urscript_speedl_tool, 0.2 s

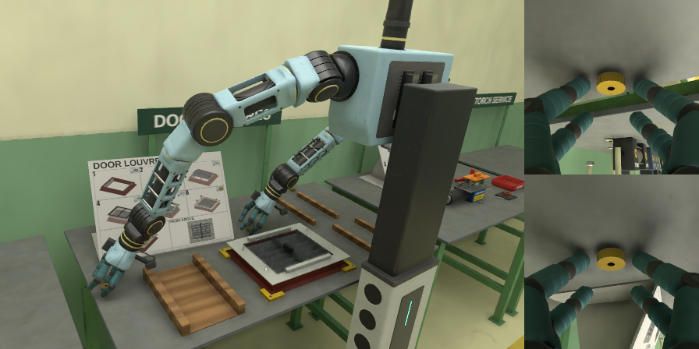R 3 661 1250, -54 84 -9, 16 0 -99, 37, tips 18 -27 131, 19 26 131, -19 27 131, -19 -27 131. L -362 660 873, -54 84 -8, 15 0 -99, 37, tips 18 27 131, 19 -27 131, -19 -26 131, -19 26 131. Base. Camera 685, 3 35 94, 100 -9 0

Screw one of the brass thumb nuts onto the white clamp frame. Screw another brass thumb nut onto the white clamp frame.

speedl(in_tool([0.000, 0.000, 0.000, 0.00, 0.00, 0.00]), a=5) # right
rq_move(187) # right
set_thumb([-0.001, 0.025, 0.000]) # right
set_index([0.000, -0.026, 0.000]) # right
set_middle([0.000, -0.033, 0.004]) # right
set_ring([0.000, 0.025, 0.000]) # right
speedl(in_tool([0.000, 0.000, 0.000, 0.00, 0.00, 0.00]), a=5) # left
rq_move(189) # left
set_thumb([0.000, -0.031, 0.000]) # left
set_index([0.000, 0.028, 0.000]) # left
set_middle([0.000, 0.026, 0.000]) # left
set_ring([0.000, -0.030, 0.000]) # left
set_base([0.000, 0.000, 0.00])
